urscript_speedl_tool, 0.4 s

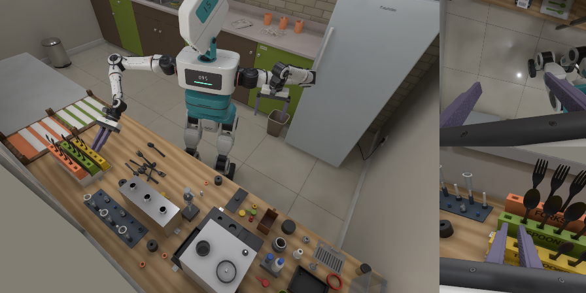R -614 880 749, -37 46 -81, -91 -2 41, 20. L 291 752 905, 0 100 0, -97 0 24, 128. Base. Camera 1016, 3 75 66, 100 -4 0

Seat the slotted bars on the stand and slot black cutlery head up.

speedl(in_tool([-0.028, -0.077, 0.002, 0.48, -0.73, -0.38]), a=5) # right
rq_move(216) # right
speedl(in_tool([0.000, 0.000, 0.000, 0.00, 0.00, 0.00]), a=5) # left
rq_move(0) # left
set_base([0.000, 0.000, 0.000])
